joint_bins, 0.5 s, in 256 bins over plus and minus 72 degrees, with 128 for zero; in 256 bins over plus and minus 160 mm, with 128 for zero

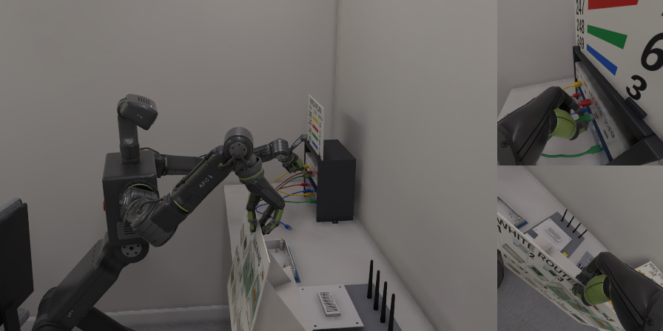R joints 159 77 -114 66 90 -115 -13, 321 -591 374, -27 1 -96, 96 0 -27, 0, tips 15 36 124, 21 49 125, 4 48 124, -12 46 120, -28 48 109. L joints 75 18 -51 61 10 -95 115, 722 261 183, 58 -5 -82, -12 -99 -3, 2, tips 16 -35 125, 16 -59 126, 7 -45 62, -10 -43 56, -22 -42 51. Torso joints 344. Base. Camera 71 -1679 905, 20 93 -32, 98 -21 -2

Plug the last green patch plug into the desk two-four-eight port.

128 128 128 128 128 128 128 0 128 128 128 128 128 128 128 128 128 128 128 128 128 128 128 130 126 127 124 127 128 126 0 128 128 128 128 128 128 128 128 128 128 128 128 128 128 128 128 128 128 128
